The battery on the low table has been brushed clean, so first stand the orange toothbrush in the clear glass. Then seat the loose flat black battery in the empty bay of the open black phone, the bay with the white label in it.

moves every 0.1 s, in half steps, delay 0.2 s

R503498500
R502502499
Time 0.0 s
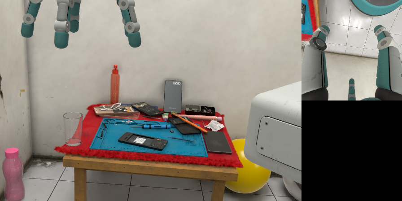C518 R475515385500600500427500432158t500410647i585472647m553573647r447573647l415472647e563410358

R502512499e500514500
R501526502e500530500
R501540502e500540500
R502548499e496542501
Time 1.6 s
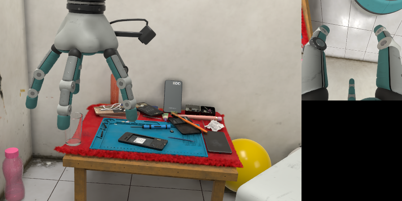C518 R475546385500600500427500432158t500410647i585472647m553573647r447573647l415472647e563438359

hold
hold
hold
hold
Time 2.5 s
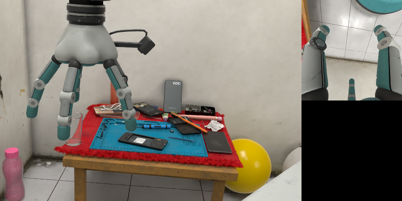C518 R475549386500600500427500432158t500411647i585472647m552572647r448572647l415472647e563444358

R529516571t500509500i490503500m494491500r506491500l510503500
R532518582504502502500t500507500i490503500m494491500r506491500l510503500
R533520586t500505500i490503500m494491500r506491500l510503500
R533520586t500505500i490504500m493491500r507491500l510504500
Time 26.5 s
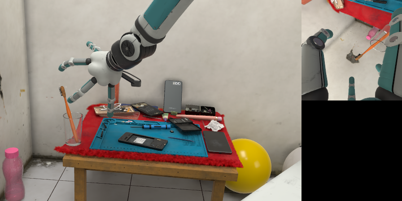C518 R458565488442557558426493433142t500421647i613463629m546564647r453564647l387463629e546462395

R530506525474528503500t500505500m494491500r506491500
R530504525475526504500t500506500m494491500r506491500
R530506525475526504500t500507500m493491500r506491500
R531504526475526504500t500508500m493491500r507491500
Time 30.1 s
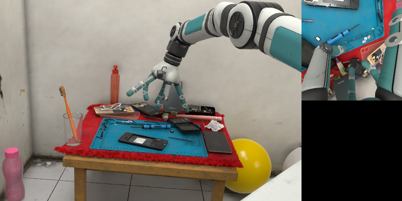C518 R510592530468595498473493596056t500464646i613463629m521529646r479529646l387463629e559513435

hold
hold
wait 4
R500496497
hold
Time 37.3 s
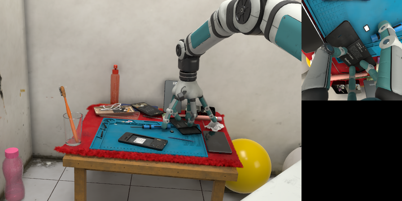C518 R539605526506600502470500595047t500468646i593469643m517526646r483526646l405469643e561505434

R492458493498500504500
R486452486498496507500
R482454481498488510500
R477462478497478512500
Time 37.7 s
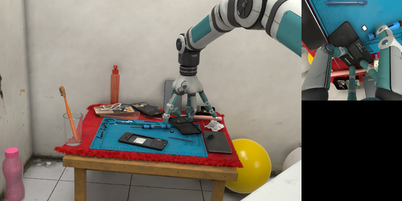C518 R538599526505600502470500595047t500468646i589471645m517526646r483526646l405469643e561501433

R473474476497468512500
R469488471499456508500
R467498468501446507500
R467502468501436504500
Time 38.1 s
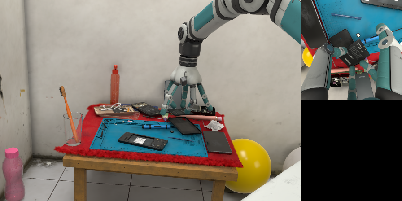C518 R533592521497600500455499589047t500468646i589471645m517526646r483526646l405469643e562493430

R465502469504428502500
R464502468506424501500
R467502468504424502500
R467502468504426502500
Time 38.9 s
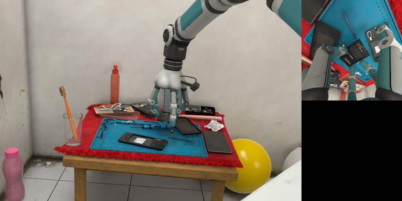C518 R517593508494600499400494507047t500468646i589471645m517526646r483526646l405469643e556486423

R467504468506426501500
R467502468506424501500
R465502469504426502500
R467502468504432502500
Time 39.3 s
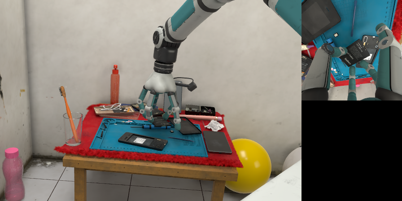C518 R510594501494600499412494453047t500468646i589471645m517526646r483526646l405469643e552483420

R467502468503440500500
R470502473503452500500
R474502477503462500500
R483500483503474500500
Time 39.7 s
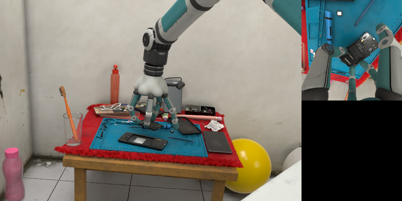C518 R502595494494600499447496415047t500468646i589471645m517526646r483526646l405469643e549482417

R488498489501484502500
hold
R499498498500498500500
hold
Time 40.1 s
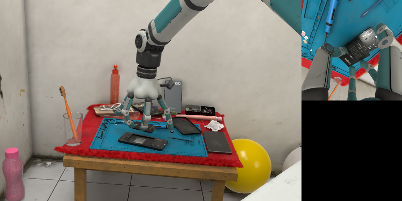C518 R498596490494600499466497406047t500468646i589471645m517526646r483526646l405469643e546481416

hold
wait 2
R503498500
hold
hold
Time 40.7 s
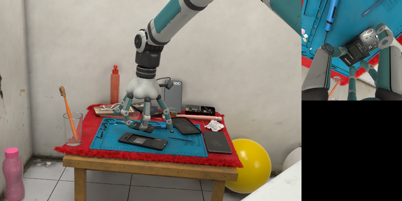C518 R498596490494600499467497406047t500468646i589471645m517526646r483526646l405469643e546481416

hold
R499504498
R497512497
R497522493498498501500
R494530489
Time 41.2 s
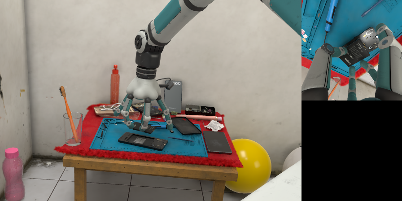C518 R498597490494600499467497406047t500468646i589471645m517526646r483526646l405469643e546481416

R495530491498500501500
R497522493498500501500
R499512496
R499506498499500498500
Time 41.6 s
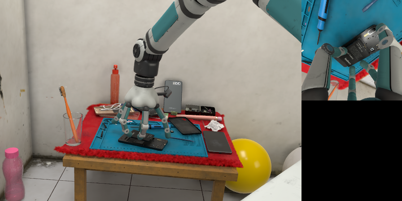C518 R496603488493600498468496405047t500468646i589471645m517526646r483526646l405469643e545484417

R500502500
R501502502
R503500500502500499500
R503498500503500497500
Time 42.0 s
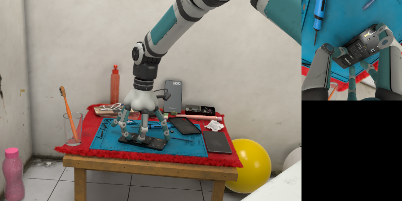C518 R496605488494600497468495405047t500468646i589471645m517526646r483526646l405469643e544485418

R502498499506500498500
R502500499506500498500
R500500497505500496500
R500502497503500495500
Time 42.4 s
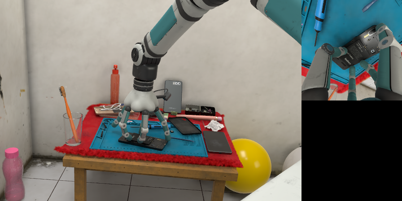C518 R497605488495600500468498405047t500468646i589471645m517526646r483526646l405469643e544485417

R499502498501500494500
R500502500501500494500
hold
R502500499499500498500
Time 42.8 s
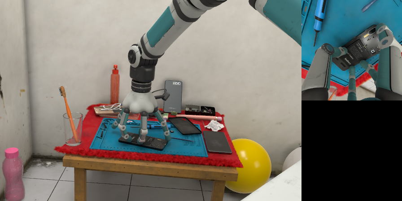C518 R497606488499600501468501405047t500468646i589471645m517526646r483526646l405469643e543485417

hold
hold
Rl495499497
Rt500504498i506498497m500497499r500497499l493498495
Rt500499500i516495491m502501500r497501500l488496491
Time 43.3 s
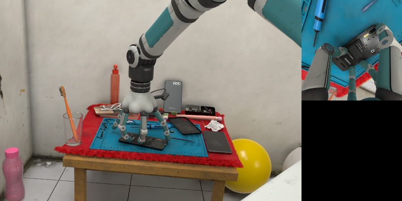C518 R497606488500600501468501405047t500468646i589471645m517526646r483526646l405469643e542486417

Rt500496501i518495489m504503501r496504501l485495488
Rt500495501i518494487m505504501r495504501l485495488
R500498500i510497492m505505502r495505502l490497491
Rt500497500i506498494r496504501l496499496
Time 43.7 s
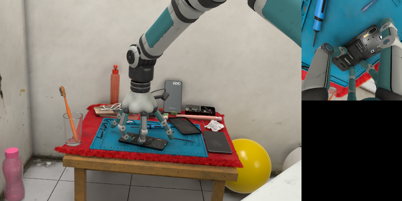C518 R497606488501600501468501405049t500467646i602467638m518526645r482526645l398466638e542486417

Rt500499500m503503501r497504501l497499497
Rm503503501l498499498
Ri504499496
Ri504499496l496499496
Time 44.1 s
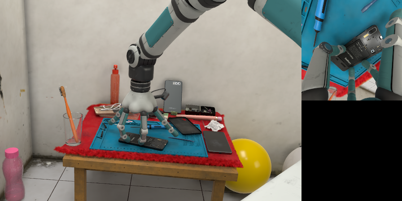C518 R497606488501600501468501405058t500463646i610464632m522529646r478530646l391464633e542486417

hold
R502500499502500499500m501502501r499501501
R503498497506500498500
R506494495510500497500
R510492500513500497500r500500501
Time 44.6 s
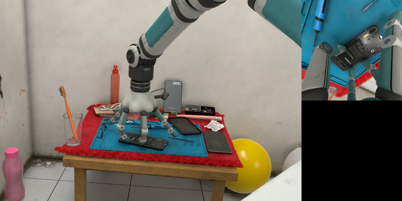C518 R497606488501600501468501405060t500463647i609465632m523530647r477531647l390464632e542486417

R512492508515500496500m500499500r501500500
R513494520m499499499r502499499
R513496526504500499500m499498499r502499499
R510500525r501499499
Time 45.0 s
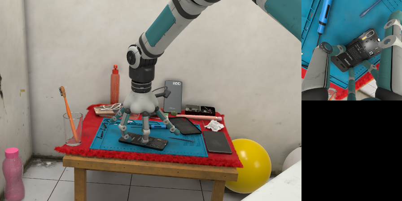C518 R499605489503599510468510406062t500463647i609465632m523532647r476532648l390464632e543482414

R508502519m499499500
R504504512
R501506504
R500506500
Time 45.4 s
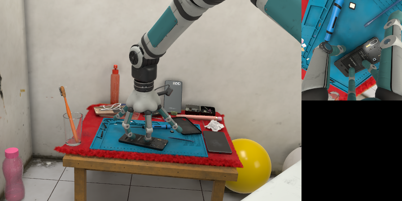C518 R501605494504599511468512406059t500463647i609465632m522530647r478530646l390464632e543484416

hold
R502506499r500500501
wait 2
R500502500m500501501
R500494500
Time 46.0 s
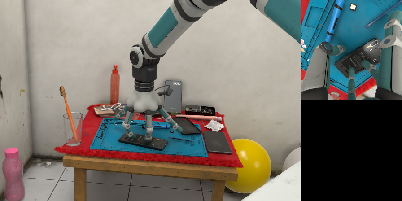C518 R501605494504599511468511406058t500463647i609465632m522529646r478529646l390464632e543485417

R502476499
R502456499t500498500m501502500r499502500
R500436500t500495500m503504500r497504500
R500424500t500493500m504506500r496506500
R500422500
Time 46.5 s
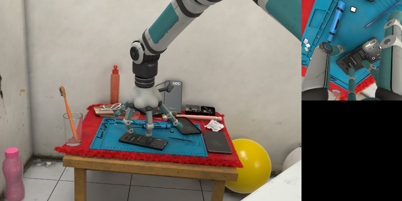C518 R501601494504599511468512406059t500462647i609465632m522530647r478530647l390464632e544482415

R502432499
R502452499
R502468499
R500484500
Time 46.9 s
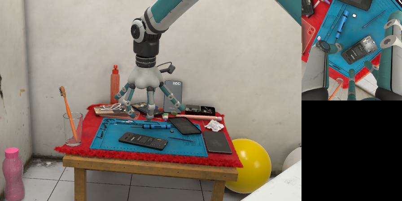C518 R501585494504599512468512406072t500456647i609465632m526536647r474536647l390464632e547475411

hold
hold
hold
hold
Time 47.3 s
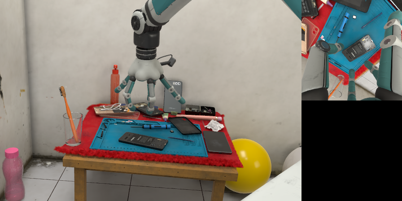C518 R501581494504599511468512406073t500455647i609465632m526536647r474536647l390464632e547473410

hold
hold
hold
hold
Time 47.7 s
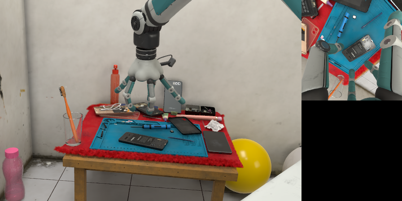C518 R501581494504599511468512406073t500455647i609465632m526536647r474536647l390464632e547474410

hold
hold
hold
hold
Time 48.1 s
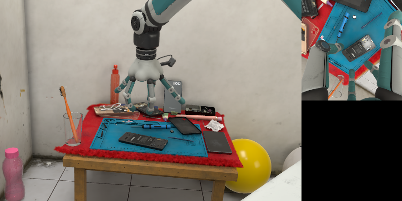C518 R501581494504599511468512406073t500455647i609465632m526536647r474536647l390464632e547474410

done
